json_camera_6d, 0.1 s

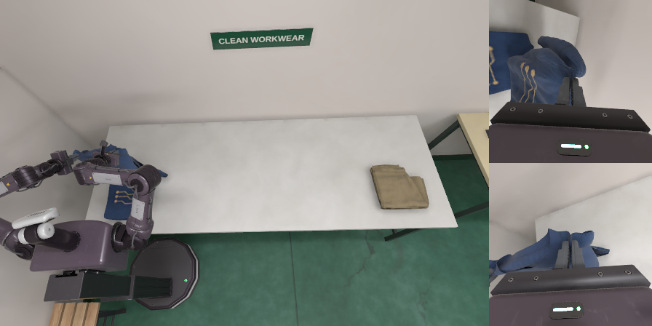R -654 -54 1295, -4 -33 94, 98 18 11, 4. L -867 -33 1316, 9 -34 94, -11 -94 -33, 4. Base. Camera 1554, -4 -44 -90
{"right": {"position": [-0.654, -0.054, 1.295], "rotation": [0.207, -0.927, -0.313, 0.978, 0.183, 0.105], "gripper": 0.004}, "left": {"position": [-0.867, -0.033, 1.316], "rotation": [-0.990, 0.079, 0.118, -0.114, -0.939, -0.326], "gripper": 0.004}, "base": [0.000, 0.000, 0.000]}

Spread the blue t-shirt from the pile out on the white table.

{"right": {"position": [-0.656, -0.064, 1.262], "rotation": [0.215, -0.900, -0.380, 0.976, 0.182, 0.122], "gripper": 0.000}, "left": {"position": [-0.869, -0.044, 1.284], "rotation": [-0.989, 0.084, 0.125, -0.127, -0.911, -0.393], "gripper": 0.000}, "base": [0.000, 0.000, 0.000]}
